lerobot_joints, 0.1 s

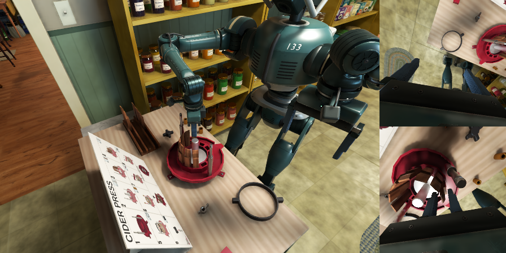R joints 91 33 -98 104 -91 84 -68, 436 -106 901, -1 -1 -100, -65 -76 1, 25. L joints 113 59 -89 109 -71 106 -127, 400 269 1096, -1 0 -100, 0 -100 0, 110. Torso joints 369. Base. Camera 828 327 1438, -49 -57 -66, -74 67 -4
{"right_j1.pos": 90.9, "right_j2.pos": 32.6, "right_j3.pos": -97.5, "right_j4.pos": 103.5, "right_j5.pos": -90.6, "right_j6.pos": 83.5, "right_j7.pos": -68.4, "right_grip.pos": 23, "left_j1.pos": 113.5, "left_j2.pos": 59.0, "left_j3.pos": -88.8, "left_j4.pos": 108.5, "left_j5.pos": -70.9, "left_j6.pos": 106.3, "left_j7.pos": -127.4, "left_grip.pos": 100, "t1.pos": 368.9, "forward.pos": 0.0, "left.pos": 0.0, "turn_left.pos": 0.0}

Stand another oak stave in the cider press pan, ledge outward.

{"right_j1.pos": 91.6, "right_j2.pos": 32.7, "right_j3.pos": -97.1, "right_j4.pos": 103.7, "right_j5.pos": -89.9, "right_j6.pos": 84.2, "right_j7.pos": -68.4, "right_grip.pos": 23, "left_j1.pos": 113.5, "left_j2.pos": 59.0, "left_j3.pos": -88.8, "left_j4.pos": 108.6, "left_j5.pos": -70.9, "left_j6.pos": 106.3, "left_j7.pos": -127.4, "left_grip.pos": 100, "t1.pos": 369.0, "forward.pos": -0.1, "left.pos": -0.1, "turn_left.pos": 0.0}
